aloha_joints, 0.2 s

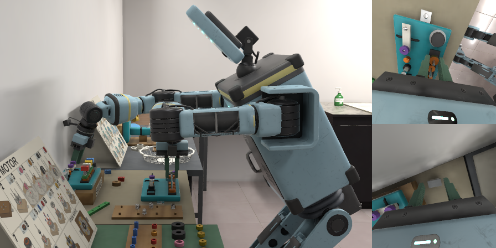R joints 115 17 -90 47 75 -72 42, 740 -207 857, 31 -6 -95, -17 -98 0, 48. L joints 117 8 -95 108 86 -86 10, 374 -40 855, 0 0 -100, -100 2 0, 22. Torso joints 375. Base. Camera 446 1525 1297, -8 -98 -16, -100 7 2
[2.034, 0.135, -1.654, 1.893, 1.494, -1.500, 0.168, 0.20, 1.999, 0.301, -1.569, 0.823, 1.309, -1.258, 0.740, 0.43, 0.375, 0.000, 0.000, 0.000]

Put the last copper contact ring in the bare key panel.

[2.012, 0.134, -1.673, 1.888, 1.465, -1.485, 0.167, 0.11, 1.962, 0.290, -1.568, 0.799, 1.290, -1.224, 0.736, 0.43, 0.375, 0.000, 0.000, 0.000]
